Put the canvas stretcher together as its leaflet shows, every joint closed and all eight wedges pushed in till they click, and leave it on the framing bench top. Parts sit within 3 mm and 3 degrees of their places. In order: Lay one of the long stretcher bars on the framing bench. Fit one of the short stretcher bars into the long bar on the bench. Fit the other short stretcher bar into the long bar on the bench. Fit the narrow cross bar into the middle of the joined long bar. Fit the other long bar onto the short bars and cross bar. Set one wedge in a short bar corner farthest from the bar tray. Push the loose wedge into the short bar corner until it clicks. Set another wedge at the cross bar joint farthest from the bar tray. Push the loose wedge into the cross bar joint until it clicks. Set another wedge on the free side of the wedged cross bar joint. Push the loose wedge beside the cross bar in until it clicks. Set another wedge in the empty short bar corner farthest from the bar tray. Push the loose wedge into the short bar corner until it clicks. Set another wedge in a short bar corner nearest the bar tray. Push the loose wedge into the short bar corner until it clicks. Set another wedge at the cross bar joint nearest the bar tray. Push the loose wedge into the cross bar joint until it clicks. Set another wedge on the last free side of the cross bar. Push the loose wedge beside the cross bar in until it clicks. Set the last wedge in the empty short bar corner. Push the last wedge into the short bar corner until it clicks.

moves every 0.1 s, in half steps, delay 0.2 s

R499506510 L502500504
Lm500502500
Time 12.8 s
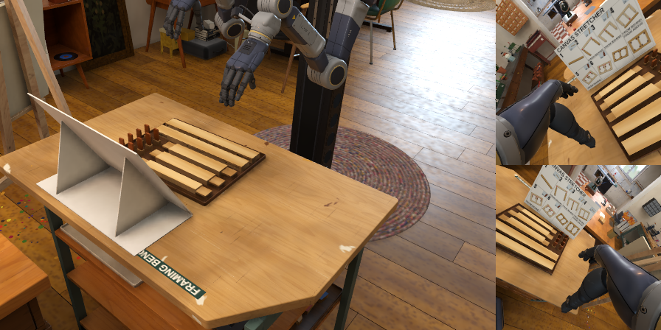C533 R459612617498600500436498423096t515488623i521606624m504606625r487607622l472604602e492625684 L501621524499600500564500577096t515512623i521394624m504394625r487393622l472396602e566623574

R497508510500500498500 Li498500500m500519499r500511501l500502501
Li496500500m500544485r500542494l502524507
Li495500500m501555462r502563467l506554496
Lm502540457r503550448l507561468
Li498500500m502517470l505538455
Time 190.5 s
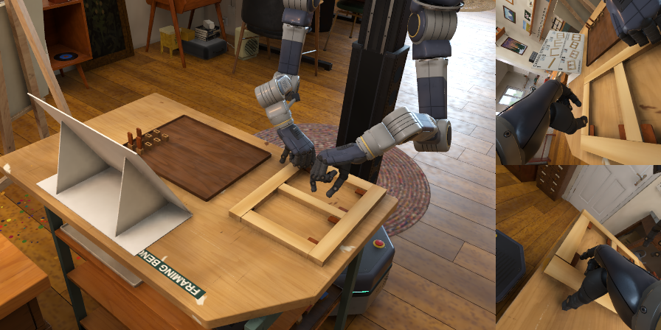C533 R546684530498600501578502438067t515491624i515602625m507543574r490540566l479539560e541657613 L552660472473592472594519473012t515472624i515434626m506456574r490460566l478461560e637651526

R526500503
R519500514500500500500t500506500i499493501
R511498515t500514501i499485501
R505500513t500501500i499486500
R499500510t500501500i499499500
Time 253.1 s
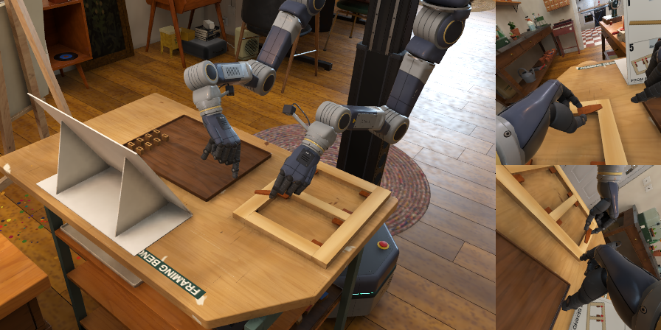C533 R491665501478597487577509437066t515491624i515601625m506543574r491541566l479540559e516636583 L527668478454589506529508595006t515468624i516440625m506455563r490457556l478458551e614656547

R541554468 L511552495510490505500
R530554479 L500556496
R517540490 L498544498500500500500
R506524499 L500524500
R502510502 L502510502
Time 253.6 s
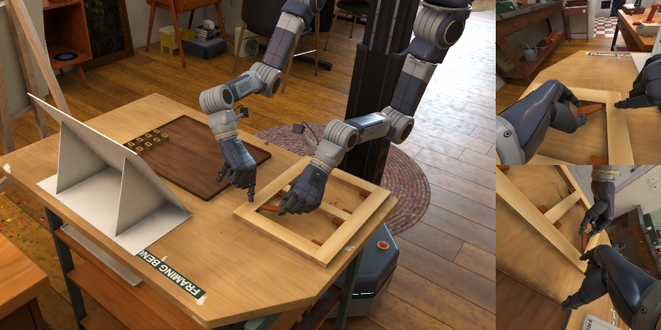C533 R500678493478597487578509438066t515491624i515601625m506543574r491541566l479540559e521637581 L530681476449585511519500598006t515468624i516440625m506455563r490457556l478458551e618657549

hold
Ri501502499
hold
Ri501503499
Ri501504499
hold
Ri501504499
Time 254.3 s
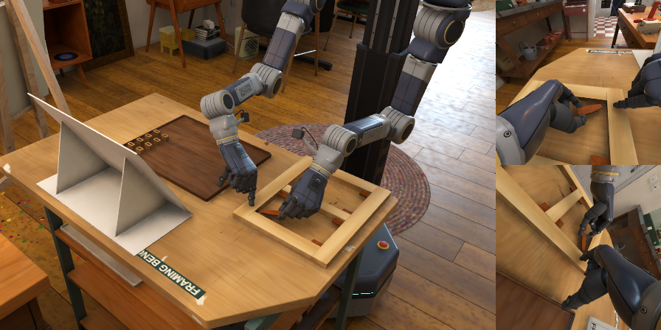C533 R500679493479597486578508438066t515491624i515600625m506543574r491541566l479540559e521638581 L530683476449585510519500598006t515468624i516440625m506455563r490457556l478458551e618657549

hold
hold
L502498500
Ri501500500 L502496498
hold
Ri501499500
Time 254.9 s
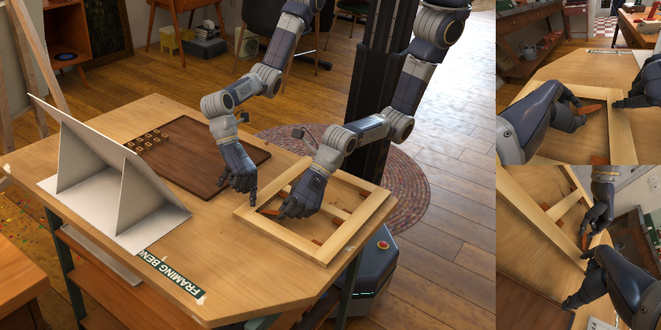C533 R500680493479597486578508438068t515491624i515604624m506543574r491541566l479540559e521638581 L530682476449585510519500598006t515468624i516440625m506455563r490457556l478458551e618657549

hold
Ri501499501
Ri501498501 L500500502502498500500
L492508503508494501500
Ri501498501 L485512507512492501500
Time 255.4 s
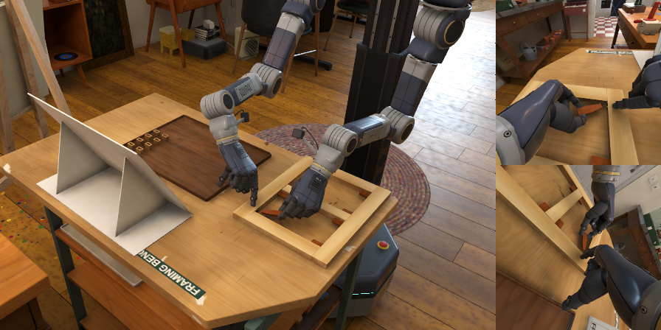C533 R500679493479597486578508438068t515491624i515604624m506543574r491541566l479540559e521638581 L530682476449585511519499598006t515468624i516440625m506455563r490457556l478458551e618657549

Ri501498501 L485506509
Ri501497501 L489500507502498500500
hold
Lt501489497i501509498
L500498502
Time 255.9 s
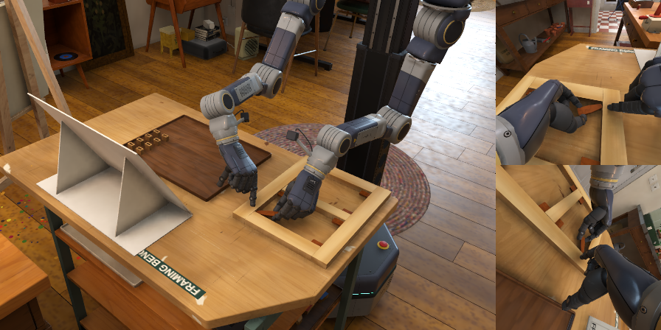C533 R500679493479597486578508438067t515491624i515603624m506543574r491541566l479540559e521638581 L526684477448584513515494599006t515468624i516440625m506455563r490457556l478458551e615656548

hold
hold
Ri500497501 Li502511496
hold
hold
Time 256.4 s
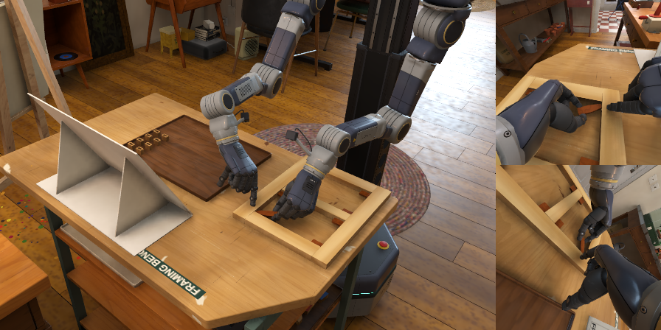C533 R500679493479597486578508438067t515491624i515603624m506543574r491541566l479540559e521638581 L526684477448584513515494599005t516467624i515439626m506455563r490457556l478458551e615656548

L497500506492498501500
Ri501497501 L493500509487498505500
L491498511489500505500
Ri501496501 L493498507
L496498504
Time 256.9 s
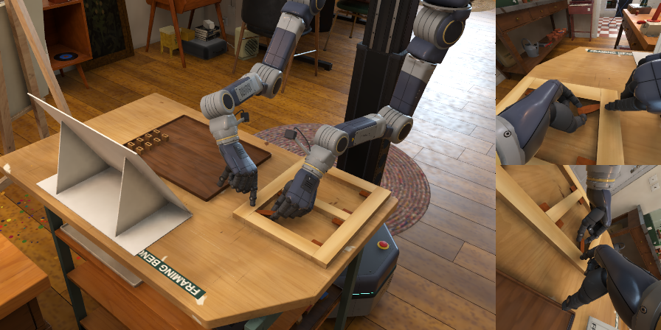C533 R500679493479597486578508438067t515491624i515603625m506543574r491541566l479540559e521638581 L525684478446584508514500599005t516467624i516439625m506455563r490457556l478458551e617657550

Lt501492498i501508498
Lt500497499i500503499
L502500502t500501500i500499500
Ri500496501 Lt500502500i500498500
Ri500495501 L502498502t500503500i500497500
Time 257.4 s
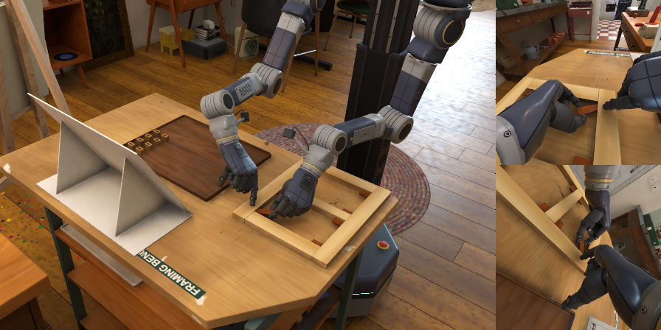C533 R500679493479597486578508438067t515491624i515602625m506543574r491541566l479540559e521638581 L524684479446584507515501599007t515468624i515438626m506455563r490457556l478458551e617657550

Ri500494501
Ri501494501 L502494502i500498500m500500502r500501501l500501501
Ri501493502 L506474499r500501502l500502504
R500500502i501492502 L511450495498502500500t500504500i500496500m500501507r500502506l500501503
R504490502i501491502 L521444492494510499500t500512501i500488500m500503506r500501504l501502503
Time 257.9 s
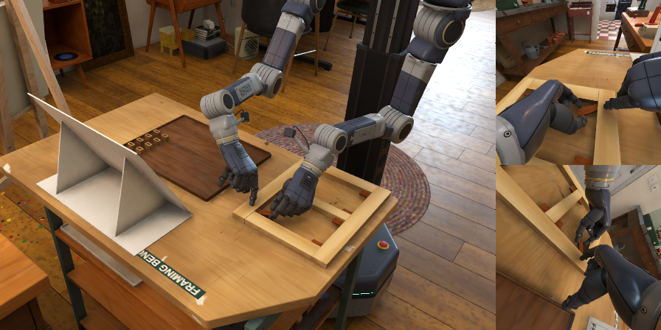C533 R500679493479597486578508438066t515491624i515600625m506543574r491541566l479540559e521638581 L525682479446584507515501599011t515471624i516435626m506455564r490458557l478459553e617657550

R514478503 L531450493486520499500t500520501i500481500m500501507r501503504l501501504
R556478506496500498500i500501500 L541468494478530498500t500520500i500480500m500500505r500502503l501501504
R592492507495500493500i500509499 L551482495470540497500r500501503l500499503
R586512506495500493500i499510498 L555490497468544497500l500500502
R556528504496500496500 L553490497468546497500m500500501r500499501
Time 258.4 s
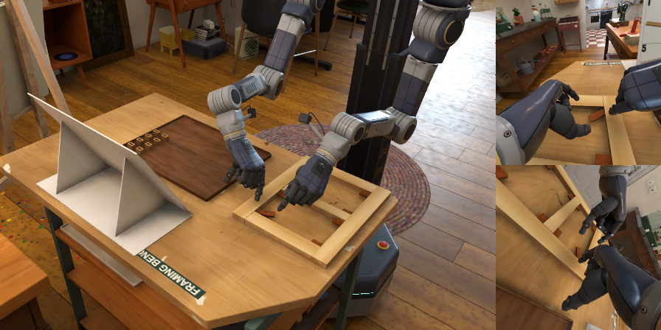C533 R511676494481597484578505437064t515491624i515596626m506543574r491541566l479540559e526642584 L534671477449586505536516592044t515493625i515412626m506457573r490461564l478461558e623658551

R522536498i500503499 L551492497468546497500r500499501
R499534490 L551492497466546497500r500499501
R486520481 L553492497466546497500
R480504474 L553490497468546497500r500500501
R481498472498500500500 L552492499468546497500
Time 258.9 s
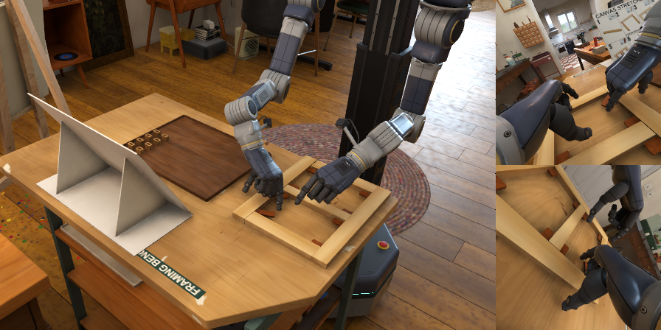C533 R517684491483597483578503437067t515491624i515603625m506543574r491541566l479540559e528644585 L548669475453588500570538561047t515496624i515411626m506457574r490460565l478461560e629658553

R484498476 L552492499468546497500
R489498487 L553492497468546497500
L553490497466546497500
L552492499466546497500
L552492499468546495500
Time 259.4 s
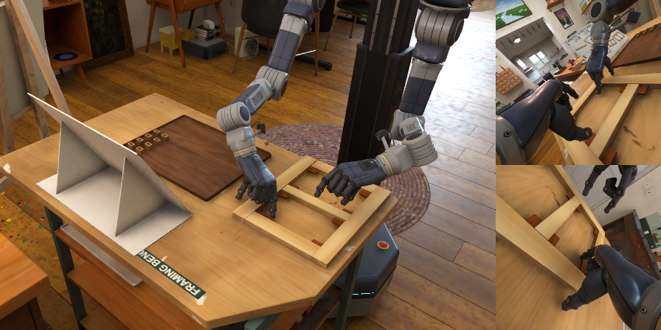C533 R513684486483597483578502437067t515491624i515603625m506543574r491541566l479540559e526639580 L563667474454588492587547513047t515496624i515410626m506457574r490460566l478461560e627658549

L553492497468546495500
L553492497468546495500
L553492497468546495500
L551494497470544495500
L530496499482528496500
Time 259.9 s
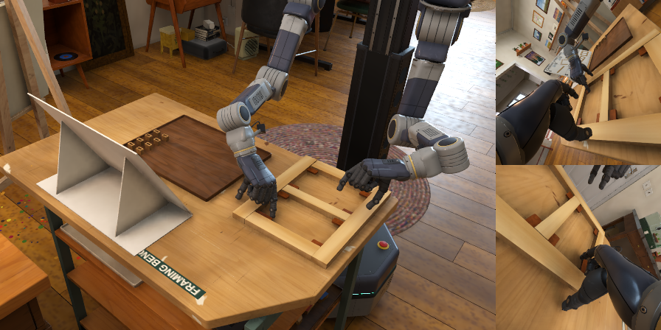C533 R513684486483597483578502437067t515491624i515603625m506543574r491541566l479540559e526639580 L577665473452586485583540462047t515496624i515410626m506457574r490460566l478461560e624656538

L510498501
R500498502
hold
hold
hold
hold
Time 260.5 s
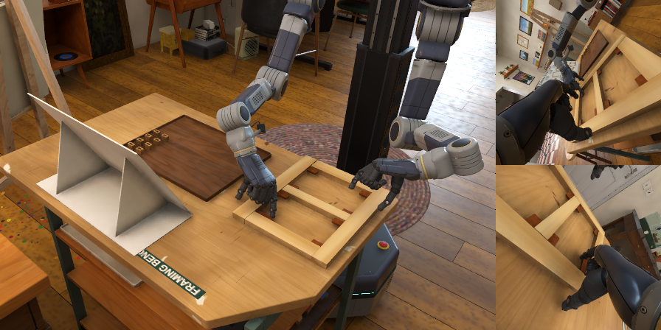C533 R513684486483597483578502437067t515491624i515603625m506543574r491541566l479540559e526639580 L581664473451586484579535449047t515496624i515410626m506457574r490460566l478461560e624655534

R502496502 L498500504
hold
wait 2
R508500501
R516500498
R519500488
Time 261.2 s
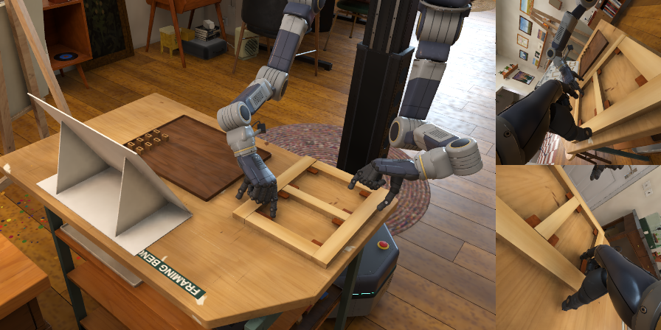C533 R514684486483597483578502437067t515491624i515603625m506543574r491541566l479540559e526639580 L580664473451586484579535449047t515496624i515410626m506457574r490460566l478461560e624655534

R516500479 L502498502
R504500476
R494500481t500506501i500493501
R489498489500500502500i500485501
R490498499t500502500i500486500
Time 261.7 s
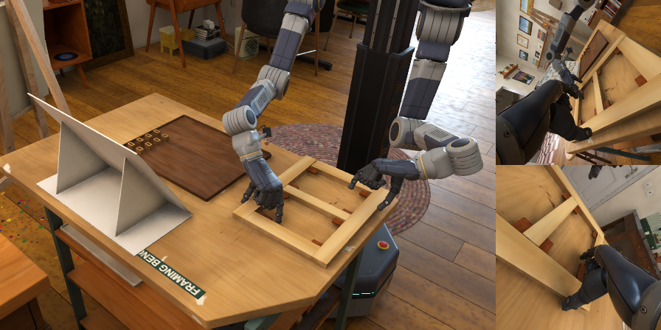C533 R516684481483597483578503437066t515491624i515601625m506543574r491541566l479540559e527636576 L581664473451586484579535449047t515496624i515410626m506457574r490460566l478461560e624655534

R494498503500500500500t500499500i500488500
R493500505t500505501i500498501
Rt501521501i501486500m500500498r500500498l500500499
R497500506498500498500t501535499i502473497m500500497r499500497l500500497
Rt502541495i504463492m500500497
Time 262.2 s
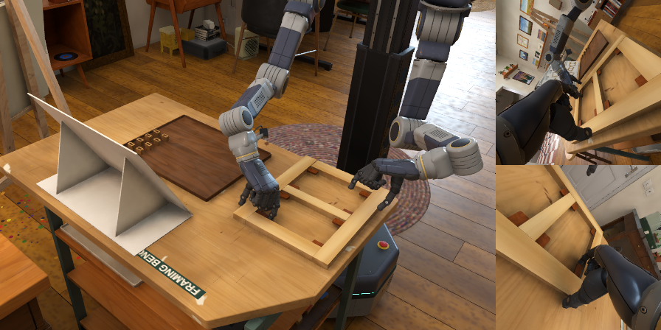C533 R514684480483597483578503437049t515500625i515586626m506543573r491541566l479540559e526635575 L581664473451586484579535449047t515496624i515410626m506457574r490460566l478461560e624655534

R500498504m500500497r500500497l501500498
R500498502500500498500t503539493i504462490m500500497r500500497l501501498
Ri503462490m500500497l501501498
R502498504498500500500m500500497r500500497l500500498
Rt502538494m500500497l500500498
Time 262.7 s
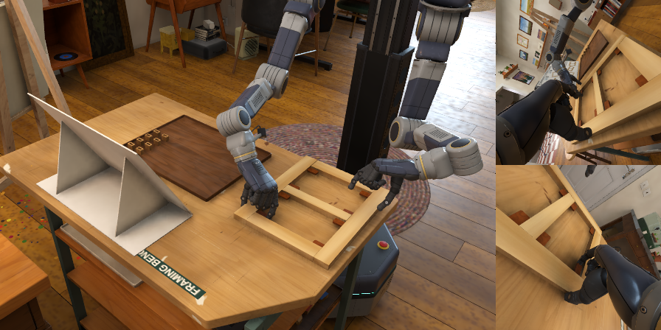C533 R514684480485597482578500437043t516505625i517583626m507544568r490541561l479540555e526635575 L581664473451586484579535449047t515496624i515410626m506457574r490460566l478461560e624655534

Rm500500497r500501497l500500498
Rt501529497i501471494r500500498
R502498502t500510500i500490499m500500501r500500501l500500501
Rt500499500i500501500m500500502
Rt500498500i501502500
Rt500498500i501503500
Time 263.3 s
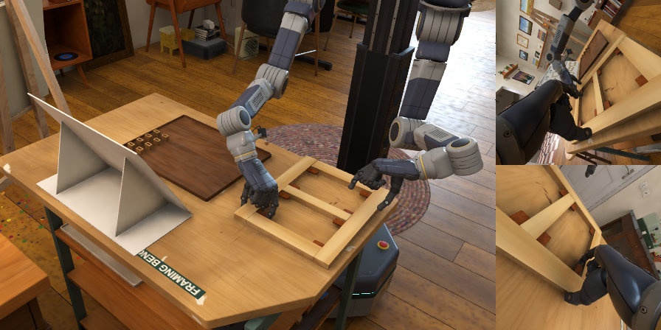C533 R514684480485597481578500437045t515503625i516584626m507544566r490540559l478540553e526636576 L581664473451586484579535449047t515496624i515410626m506457574r490460566l478461560e624655534

Rt501497500i501504500
Rt500488499i500514500m500500504r500500502l500500502
Rt500488499i499512500m500500505r500500504
Rt500494499i499510499m500500505
Ri499504499m500500504r500500503l500500502
Rt500501500r500500502
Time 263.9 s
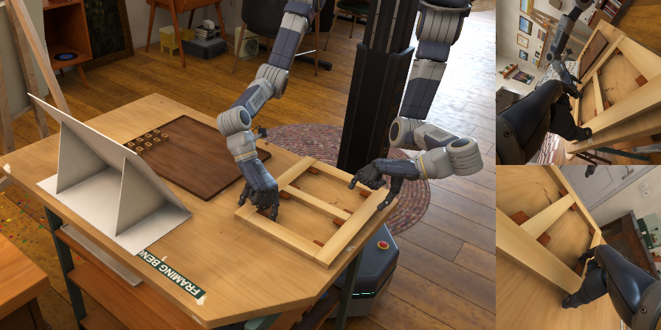C533 R514684480485597481578500437066t515490624i516599626m507543571r490540562l478540556e526636576 L581664473451586484579535449047t515496624i515410626m506457574r490460566l478461560e624655534

Rr500500502l500500502
hold
Rr500500501
R502498500l501499502
R502490500
R502476502l500499501
R500450502
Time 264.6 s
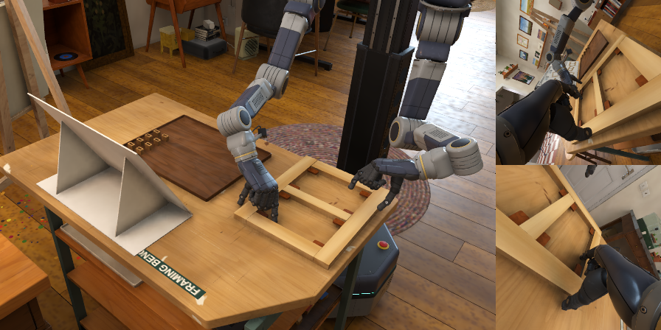C533 R514683480485597481578500437066t516491624i515602625m507543574r490540566l479539559e526635575 L581664473451586484579535449047t515496624i515410626m506457574r490460566l478461560e624655534

R500432502
R500450502l501500500
hold
R500496502
hold
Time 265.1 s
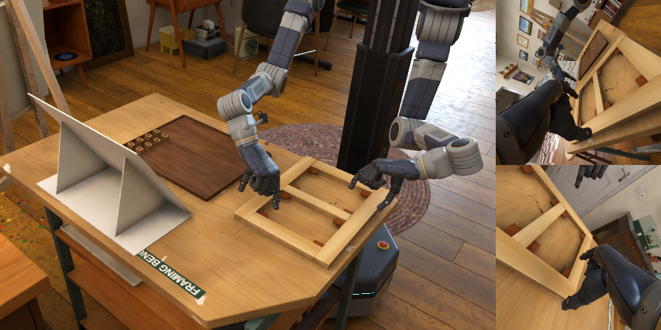C533 R514672480485597481578500437066t515491624i515602625m507543574r490540566l479539560e525634575 L581664473451586484579535449047t515496624i515410626m506457574r490460566l478461560e624655534

hold
hold
R519494536490504495500t500511501i500492501 L500514502
R535490568481508492500t500513501i500488501 L500530502500498500500
R543488589475510489500t500506500i500491500 L501536506
R548484599471510487500t500503499i500496498 L499536508498498500500
